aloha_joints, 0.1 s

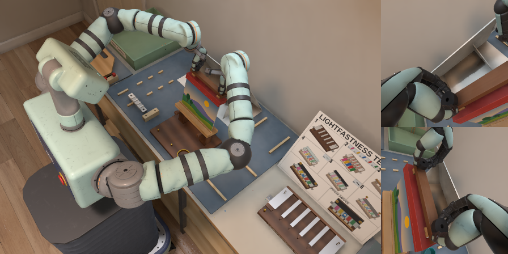R joints 90 46 -56 82 118 -95 48, 550 -74 320, -23 -2 -97, 76 62 -19, 21, tips 12 23 104, 19 57 105, 4 56 105. L joints 105 42 -76 84 117 -112 114, 549 73 322, -22 1 -97, -94 -26 21, 22, tips 13 -23 104, 18 -57 105, 4 -57 105. Torso joints 273. Base. Camera -46 -626 1192, 37 45 -81, 78 -62 1
[1.838, 0.732, -1.334, 1.462, 2.038, -1.950, 1.982, 0.27, 0.013, -0.023, 0.104, 0.018, -0.057, 0.105, 0.004, -0.057, 0.105, 1.564, 0.801, -0.983, 1.431, 2.056, -1.654, 0.832, 0.26, 0.012, 0.023, 0.104, 0.019, 0.057, 0.105, 0.004, 0.056, 0.105, 0.273, 0.000, 0.000, 0.000]

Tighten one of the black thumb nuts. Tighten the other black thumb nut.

[1.655, 0.808, -1.100, 1.518, 1.947, -1.762, 1.414, 0.08, 0.013, -0.038, 0.099, 0.017, -0.047, 0.102, 0.004, -0.050, 0.103, 1.718, 0.805, -1.193, 1.501, 1.962, -1.727, 1.442, 0.07, 0.015, 0.038, 0.100, 0.018, 0.047, 0.103, 0.004, 0.052, 0.104, 0.273, 0.000, 0.000, 0.000]
